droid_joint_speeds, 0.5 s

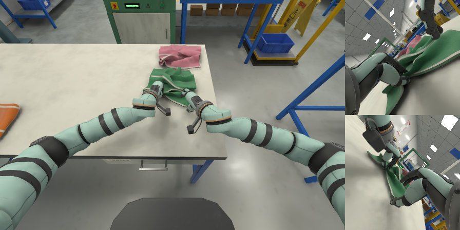R joints 48 44 -56 114 13 -60 82, 542 -56 835, 46 21 -87, 79 36 50, 50, tips 13 8 105, 18 70 106, 3 71 106. L joints 52 31 -53 96 10 -67 87, 618 51 820, 50 -9 -86, -85 16 -50, 7, tips 11 -26 105, 17 -45 106, 2 -45 106. Torso joints 199. Base. Head 0 46. Camera 165 -1 1306, 56 0 -83, 0 -100 0

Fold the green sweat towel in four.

[0.00, 0.00, 0.00, 0.00, 0.00, 0.00, 0.00, 0.38, 0.000, 0.000, 0.000, 0.000, 0.000, 0.000, 0.000, 0.000, 0.000, 0.06, 0.08, 0.02, 0.09, 0.23, -0.01, -0.12, 1.00, 0.000, 0.000, 0.000, 0.000, 0.000, 0.000, 0.000, 0.000, 0.000, 0.000, 0.000, 0.000, 0.000, 0.00, 0.00]
